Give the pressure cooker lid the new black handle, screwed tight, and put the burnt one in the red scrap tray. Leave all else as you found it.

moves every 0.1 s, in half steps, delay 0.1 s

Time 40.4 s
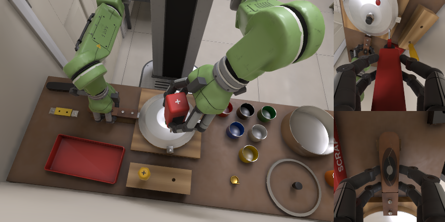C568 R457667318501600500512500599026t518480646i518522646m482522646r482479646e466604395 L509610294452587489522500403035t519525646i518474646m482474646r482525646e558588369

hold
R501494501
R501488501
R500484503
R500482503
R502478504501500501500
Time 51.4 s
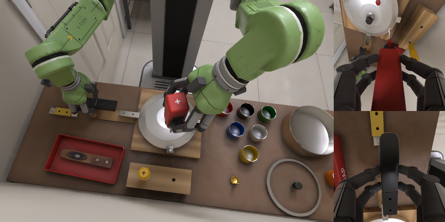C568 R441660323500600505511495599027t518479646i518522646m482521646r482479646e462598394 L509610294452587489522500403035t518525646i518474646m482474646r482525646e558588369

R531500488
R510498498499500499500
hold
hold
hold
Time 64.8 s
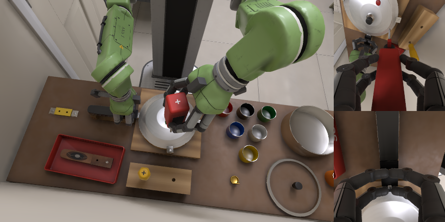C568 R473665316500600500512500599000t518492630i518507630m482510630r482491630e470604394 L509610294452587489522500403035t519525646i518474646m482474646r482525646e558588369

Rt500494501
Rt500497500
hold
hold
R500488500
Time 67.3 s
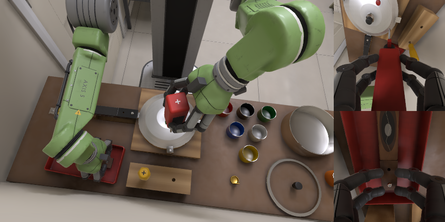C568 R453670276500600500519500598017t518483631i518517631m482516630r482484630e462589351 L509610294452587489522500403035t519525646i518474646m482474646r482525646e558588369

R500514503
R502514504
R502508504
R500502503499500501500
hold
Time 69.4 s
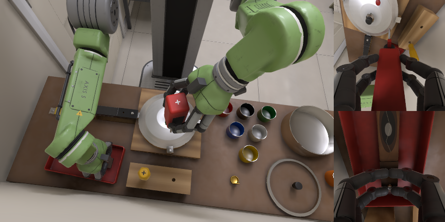C568 R453671276500600500519500598000t518493630i518506630m482510630r482490630e462589352 L509610294452587489522500403035t519525646i518474646m482474646r482525646e558588369

R500474503
R502468504
R503456514
R507448528t500501499i500498499m500496498r500504498
R513462556500498500500
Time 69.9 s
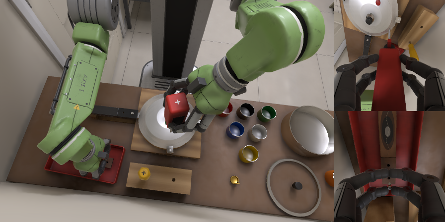C568 R454663277500600500519500598000t518493630i518506630m482510630r482490630e462588354 L509610294452587489522500403035t519525646i518474646m482474646r482525646e558588369

R521482580500496500500
R526496595503494500500
R527498597503494500500
R526500595503494500500
R524502594503494500500t500501499i500499499
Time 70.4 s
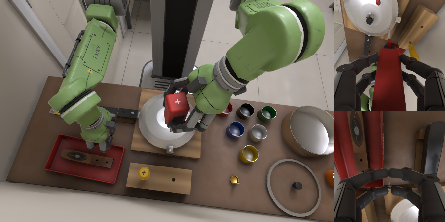C568 R459658297500600499516501599000t518493630i518506630m482510630r482490631e465596375 L510610295452587489522500402035t519525646i518474646m482474646r482525646e558588369

R523504584
R519506570501496499500
R513514548t500501500i500498499
R508522529
R503518514
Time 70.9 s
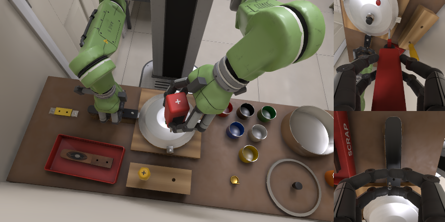C568 R464660317500600499512501599000t518493630i518506630m482510630r482490631e468601395 L510610295452587489522500403035t519525646i518474646m482474646r482525646e558588369

R502506504
hold
hold
R500502503
R500506503
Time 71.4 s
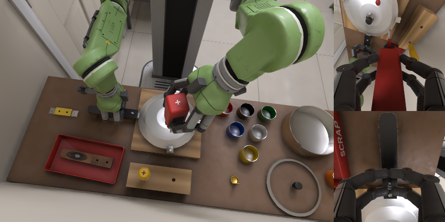C568 R464662317500600500512500599000t518493630i518506630m482510630r482490631e468602395 L509610294452587489522500403035t519525646i518474646m482474646r482525646e558588369

hold
R501502501
R501506501
R501508501
R500508503
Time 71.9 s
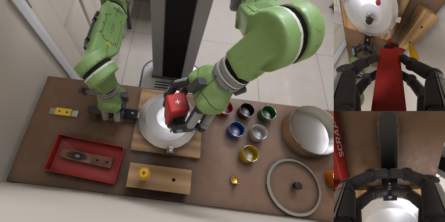C568 R464663317500600500512500599000t518493630i518506630m482510630r482490631e468602395 L509610294452587489522500403035t519525646i518474646m482474646r482525646e558588369

R500506503
R500504503 Lt499475490i501537483m501537484r501464484
R501502501 Li501537483m501537484r501464484
R501502501 Li501537483m501537484r501464484
Li501537482m501537483r501464483
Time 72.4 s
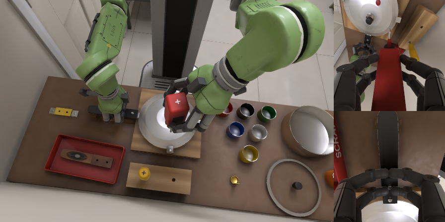C568 R464665317500600500512500599000t518493630i518506630m482510630r482491630e468603395 L509610294452587489522500403035t518525646i518474646m482474646r482525646e558588369

Li501537482m501537483r501464483
Li501537483m501537484r501464484
Li501537483m501537484r501464484
Rt500499500i500501500m500498499r500501499 Li501537483m501537484r501464484
Rt500494500i500506500m500503500r500496500 Li501537482m501537483r501464483
Rt500491500i500510500m500506500r500493500 Li501537482m501537483r501464483
R500500503i500509501m500507501 Li501537483m501537484r501464484
Li501537483m501537484r501464484
Rm500502500
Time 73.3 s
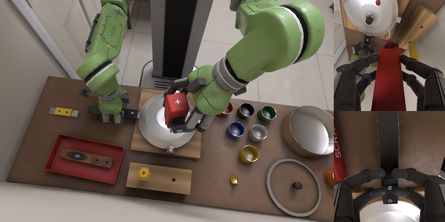C568 R464666317501600500512500599015t518484630i518515630m482516631r482485630e468603395 L510610294452587489522500403035t518525646i518474646m482474646r482525646e558588369

Ri500501500
R500494503
R499476501
R492460503 L497498506500498500500
R473460505 L479502519500492500500
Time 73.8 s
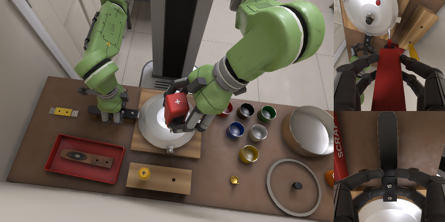C568 R464662317500600500512500599017t518483630i518516631m482517631r482484630e468603395 L509610294452587489522500403035t518525646i518474646m482474646r482525646e558588369

R451470509 L457506537500486500500
R441478510 L442508550500480500500
R438480511 L435508555500478500500
R442482509 L435508555500478500500
R452486507 L437510553500478500500
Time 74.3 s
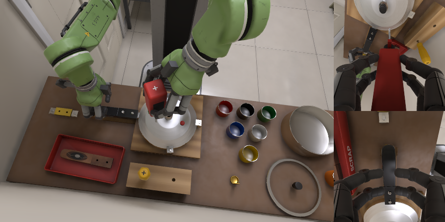C568 R450655319501600500512500599017t518483630i518516631m482517631r482484630e465599395 L496612304454587481538500407035t518525646i518474646m482474646r482525646e555594377

R473490505 L439512550501478501500
R492496503 L441512549500478503500e487512529
L452518537499484501500
L464526524500492500500
L476532511
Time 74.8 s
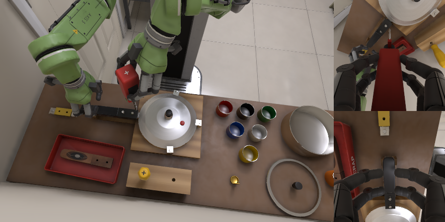C568 R445654320501600500512500599017t518483630i518516631m482517631r482484630e463598395 L481617316459587473554499416035t518525646i518474646m482474646r482525646e551598385

L483532506
L492520503500500503500
hold
hold
hold
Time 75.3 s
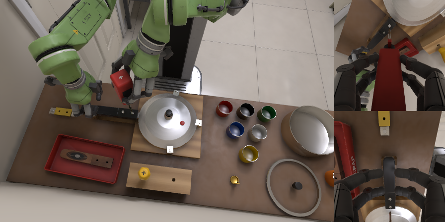C568 R445654320501600500512500599017t518483630i518516631m482517631r482484630e464598395 L477623316458587473554500416035t518525646i518474646m482474646r482525646e550601386

hold
R501498501
L503502503
L502512504
L502518504
L502518504
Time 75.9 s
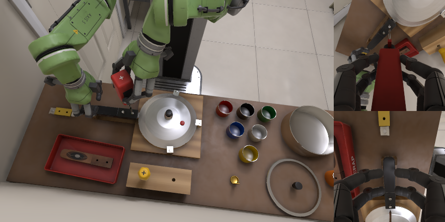C568 R445654320501600500512500599017t518483630i518516631m482517631r482484630e463598395 L478624316458587473554500416035t518525646i518474646m482474646r482525646e550601386

L503514503
L503512503
L503514503
hold
L501514501
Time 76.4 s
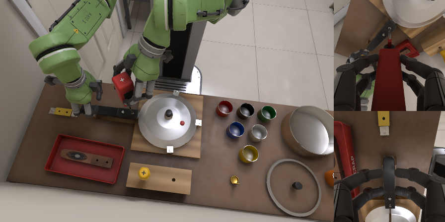C568 R445654320500600500512500599017t518483630i518516631m482517631r482484630e463598395 L478627317457586472554500416035t518525646i518474646m482474646r482525646e551603387

hold
hold
hold
hold
L503516503
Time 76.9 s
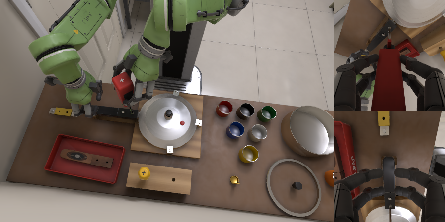C568 R445654320500600500512500599017t518483630i518516631m482517631r482484630e463598395 L478627316457586473554500416035t518525646i518474646m482474646r482525646e551603387

hold
hold
hold
hold
hold
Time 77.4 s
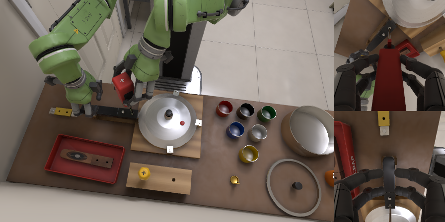C568 R445654320500600500512500599017t518483630i518516631m482517631r482484630e463598394 L478627316457586473554500416035t518525646i518474646m482474646r482525646e551603387

hold
L502516504
hold
hold
hold
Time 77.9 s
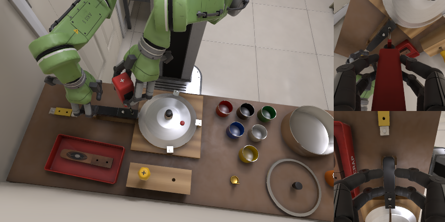C568 R445654320500600500512500599017t518483630i518516631m482517631r482484630e463598394 L478627316457586473554500416035t518525646i518474646m482474646r482525646e551603387

hold
hold
hold
hold
hold
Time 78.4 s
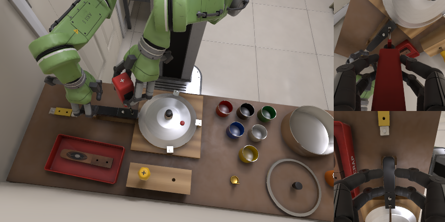C568 R445654320500600500512500599017t518483630i518516631m482517631r482484630e463598394 L478627316457586473554500416035t518525646i518474646m482474646r482525646e551603387

hold
hold
hold
hold
hold
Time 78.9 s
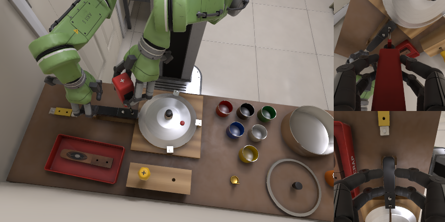C568 R445654320500600500512500599017t518483630i518516631m482517631r482484630e463598394 L478627316457586473554500416035t518525646i518474646m482474646r482525646e551603387

hold
hold
hold
hold
hold
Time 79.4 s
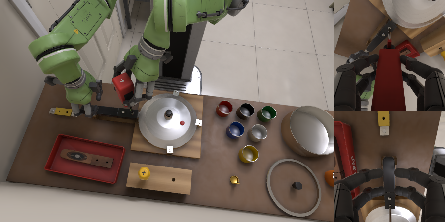C568 R445654320500600500512500599017t518483630i518516631m482517631r482484630e463598394 L478627316457586473554500416035t518525646i518474646m482474646r482525646e551603387

hold
L501514501501500499500
hold
hold
hold
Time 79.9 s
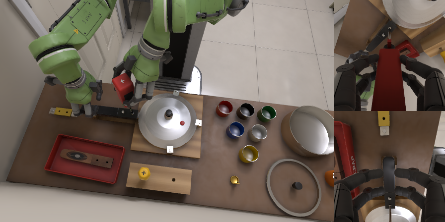C568 R445654320500600500512500599017t518483630i518516631m482517631r482484630e463598394 L478628316458586473555500416035t518525646i518474646m482474646r482525646e551603387

hold
hold
hold
hold
hold
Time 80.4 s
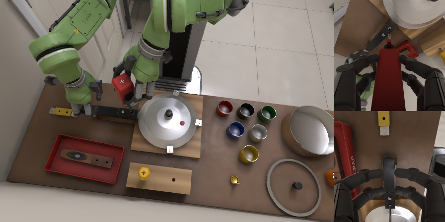C568 R445654320500600500512500599017t518483630i518516631m482517631r482484630e463598394 L477628316458586472555500417035t518524646i518473646m482474646r482526646e551603387

hold
hold
hold
L502508504
L502494504500498497500
L500478506500492497500
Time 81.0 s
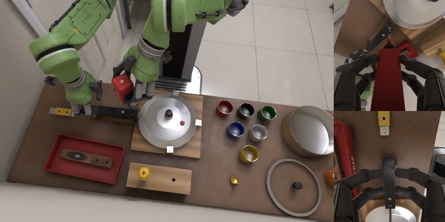C568 R445654320500600500512500599017t518483630i518516631m482517631r482484630e463598394 L478628316458587472556500417035t518524645i518473646m482474646r482525646e551603387

L489468506500492500500
L476462508499494501500
L466482510
L462494508
L475498504
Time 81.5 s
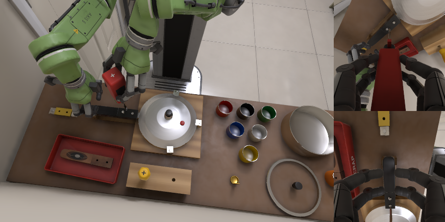C568 R445654320500600500512500599017t518483630i518516631m482517631r482484630e464598395 L472622317461587470561500421035t518525646i518473646m482474646r482525646e547601385

hold
L501496501499500501500
hold
hold
hold
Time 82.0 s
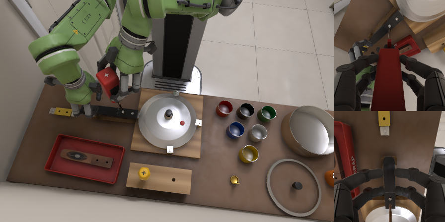C568 R445654320501600500512500599017t518483630i518516631m482517631r482484630e464598395 L469623317461587470561500421035t518525646i518473646m482474646r482525646e545600385

L503498503
L501504501
L503512500
L504518501
L504518504
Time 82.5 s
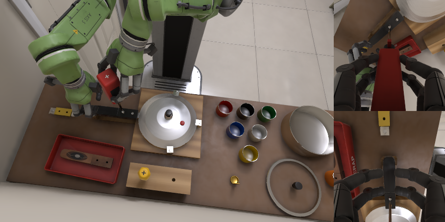C568 R445654320501600500512500599017t518483630i518516631m482517631r482484630e463598395 L469625317461587470561500421035t518525646i518473646m482474646r482525646e546602385

L503516503
L503514503
L503516503
hold
hold
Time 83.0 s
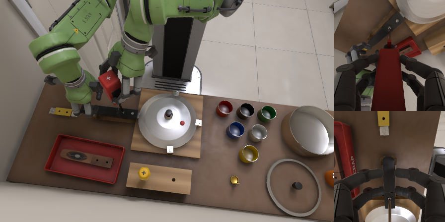C568 R445654320500600500512500599017t518483630i518516631m482517631r482484630e463598395 L469627318460586469561500421035t518525646i518473646m482474646r482525646e546602385

L501516501
Lt501476491m500537483
L503516503
hold
L503516503
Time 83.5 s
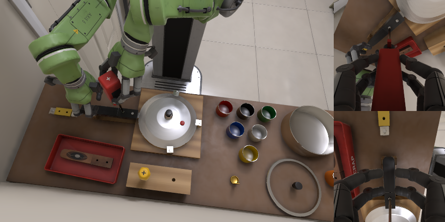C568 R445654320500600500512500599017t518483630i518516631m482517631r482484630e463598394 L469627317460586469561500421035t519525646i518473646m482474646r482525646e546602385

hold
L503518503
hold
hold
hold
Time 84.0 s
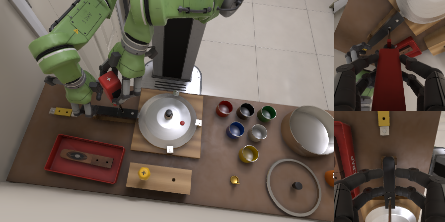C568 R445654320500600500512500599017t518483630i518516631m482517631r482484630e463598394 L469627317460586469561500421035t519525646i518473646m482474646r482525646e546603385

hold
hold
hold
L502518504
hold
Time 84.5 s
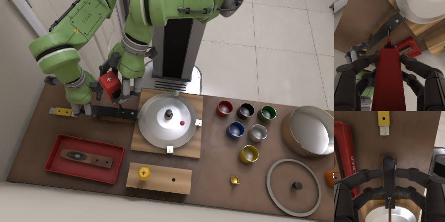C568 R445654320500600500512500599017t518483630i518516631m482517631r482484630e463598394 L469627317460586469561500421035t519525646i518473646m482474646r482525646e546603385

hold
hold
hold
L503516503
hold
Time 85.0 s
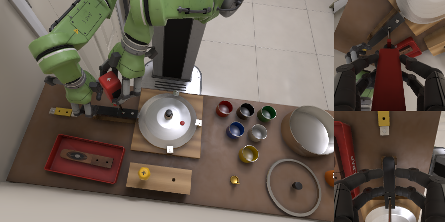C568 R445654320500600500512500599017t518483630i518516631m482517631r482484630e463598394 L469627317460586469561500421035t519525646i518473646m482474646r482525646e546603386

hold
hold
hold
hold
hold
